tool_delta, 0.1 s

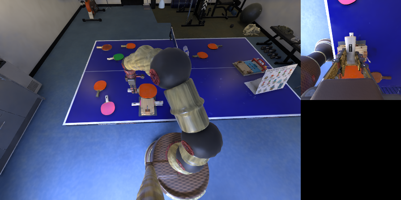R -132 705 500, 0 100 0, -4 0 100, 29. Base. Head -3 60. Camera 1038, 0 87 49, 100 0 0

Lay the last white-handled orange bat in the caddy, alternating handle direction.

R502502518500498500471 B500500500
